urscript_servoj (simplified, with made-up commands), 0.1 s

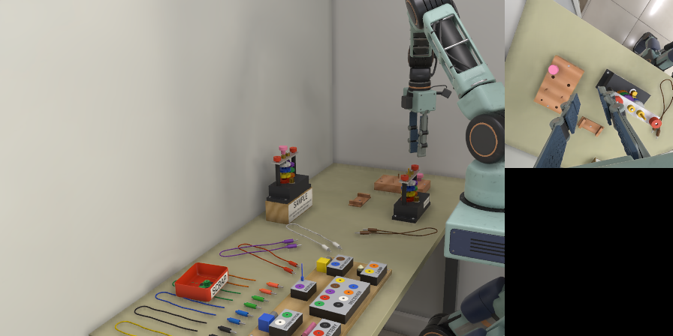R joints 32 39 -35 92 25 58 60, 324 -448 832, 0 0 -100, -70 71 0, 37. Torso joints 236. Base. Camera -141 1310 1358, 49 -82 -31, -86 -50 -5
servoj([0.5594, 0.6795, -0.6167, 1.5982, 0.4418, 1.0045, 1.0524])
rq_move(186)
set_torso([0.236])
set_base([0.000, 0.000, 0.0000])

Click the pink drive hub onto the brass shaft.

servoj([0.6980, 0.7882, -0.5145, 1.4151, 0.4135, 1.0434, 0.7447])
